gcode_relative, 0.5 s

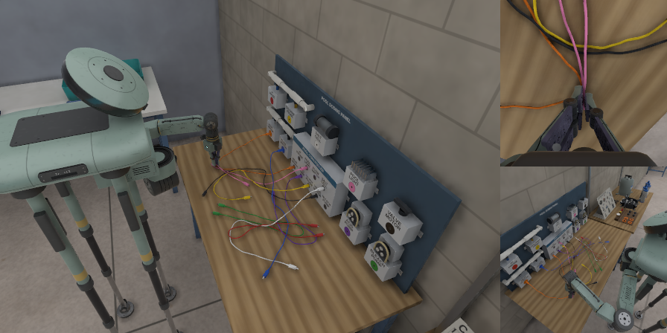R 513 296 36, 0 0 -100, -89 -46 0, 2. Base. Camera 216 -988 1072, 28 72 -63, 93 -36 0

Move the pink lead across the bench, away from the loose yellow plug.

G91 G1 X-4.5 Y10.2 Z-17.8 A0.0 B0.0 C0.0 S0.2
